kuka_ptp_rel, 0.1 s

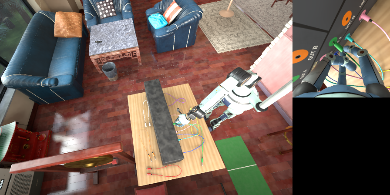R joints -16 40 83 -43 26 -126, 691 125 140, 57 -13 -81, -82 2 -57, 22, tips 0 28 102, 9 11 147, -10 11 147. Torso joints 304. Base. Camera 942 455 1254, -6 -51 -86, -96 27 -9

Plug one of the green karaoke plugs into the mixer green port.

PTP_REL {A1 0.04, A2 0.07, A3 -0.33, A4 0.36, A5 0.16, A6 -0.43}
GRIP(11.9)
SET_index({index_x -1.0, index_y -5.2, index_z -1.3})
SET_middle({middle_x 3.0, middle_y -6.2, middle_z -1.3})
